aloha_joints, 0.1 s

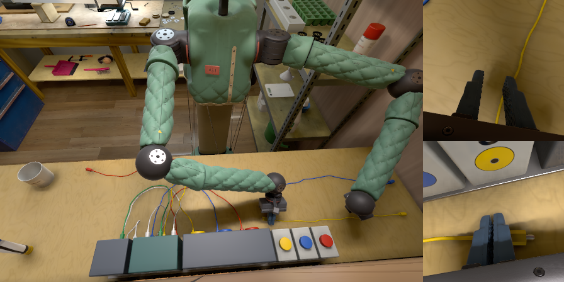R joints 83 5 -113 95 -137 72 -74, 746 208 979, 57 1 -82, 2 -100 0, 3. L joints 95 62 -121 98 -114 91 -35, 714 598 1035, -14 56 -82, 97 24 0, 25. Torso joints 890. Base. Camera 928 -90 1909, -57 4 -82, 5 100 2
[1.654, 1.088, -2.118, 1.718, -1.986, 1.586, -0.605, 0.22, 1.449, 0.090, -1.981, 1.659, -2.394, 1.261, -1.294, 0.03, 0.890, 0.000, 0.000, 0.000]

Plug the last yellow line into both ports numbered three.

[1.654, 1.088, -2.117, 1.717, -1.986, 1.586, -0.605, 0.22, 1.447, 0.090, -1.985, 1.687, -2.402, 1.281, -1.270, 0.06, 0.890, 0.000, 0.000, 0.000]
